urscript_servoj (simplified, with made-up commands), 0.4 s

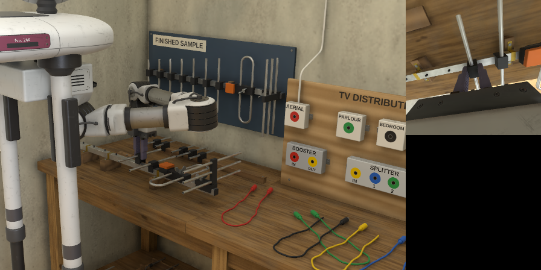R joints 56 95 -85 139 -83 89 -99, 545 77 90, 0 0 -100, 5 -100 0, 21. Torso joints 648. Base. Camera -581 -1287 665, 70 66 -27, 69 -72 3
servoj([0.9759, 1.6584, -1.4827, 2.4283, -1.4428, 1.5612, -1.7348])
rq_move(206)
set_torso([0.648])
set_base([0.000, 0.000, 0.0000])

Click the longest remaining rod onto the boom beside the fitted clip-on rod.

servoj([0.9765, 1.6347, -1.5429, 2.4351, -1.5068, 1.5335, -1.7324])
rq_move(255)
set_base([0.000, 0.000, 0.0001])
